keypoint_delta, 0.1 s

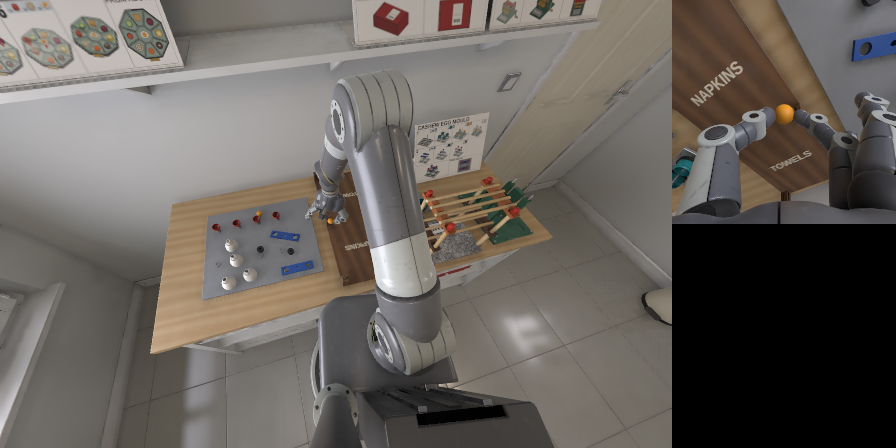R -21 789 537, 0 100 0, -92 0 39, 22, tips 0 -23 176, 30 98 175, 0 22 178, -30 99 175. Base. Head -5 57. Camera 923, 0 84 54, 100 0 0

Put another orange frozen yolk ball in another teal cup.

R536482536485500502516500497t500505498i500496501m500493497r500499501 B500500500 E500500
